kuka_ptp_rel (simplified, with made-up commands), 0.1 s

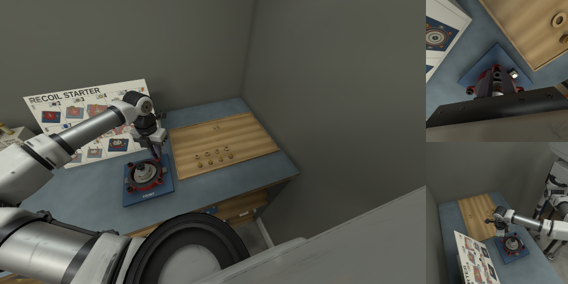R joints -67 101 91 116 79 90 -19, 657 77 82, -8 5 -100, -50 -87 -1, 19. Torso joints 647. Base. Camera 243 -25 575, 61 -21 -76, -32 -95 0

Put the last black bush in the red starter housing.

PTP_REL {A1 0.02, A2 -0.13, A3 0.21, A4 0.04, A5 0.21, A6 -0.14, A7 -0.04}
GRIP(8.7)
